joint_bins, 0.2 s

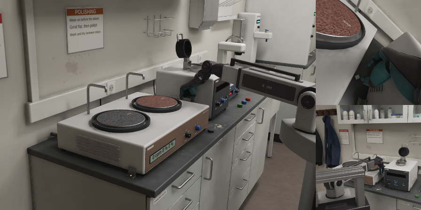R joints 61 93 77 12 -58 -17, 406 -554 111, 2 2 -100, 69 -73 0, 16, tips 15 23 122, 15 72 123, 6 36 87, -8 31 78, -18 32 70. Torso joints 680. Camera 1040 1168 661, -25 -92 -30, -97 26 3

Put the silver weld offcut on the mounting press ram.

128 127 128 128 129 130 45 128 128 128 128 128 128 128 128 128 128 128 128 128 128 128 128
